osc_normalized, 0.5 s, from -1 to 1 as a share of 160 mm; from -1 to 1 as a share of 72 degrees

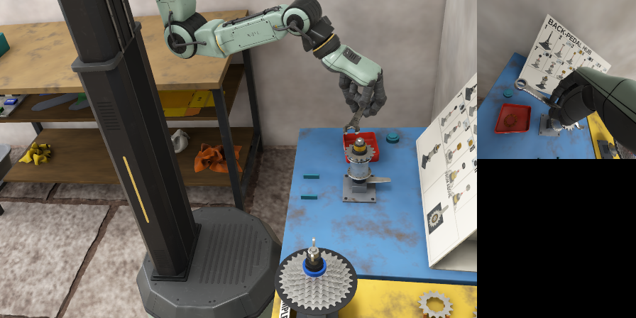R 551 -170 1004, 3 -2 -100, 93 -36 3, 12, tips 20 41 148, 31 72 149, 8 72 149, -14 51 68. Base. Camera 491 -1179 1679, -20 76 -62, 98 14 -14

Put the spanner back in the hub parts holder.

[-0.303, -0.164, -0.002, 0.005, 0.010, 0.126, 1.00, 0.000, 0.000, 0.000, 0.000, 0.000, 0.000, 0.000, 0.000, 0.000, 0.000, 0.000, 0.000, 0.000, 0.000, 0.000]
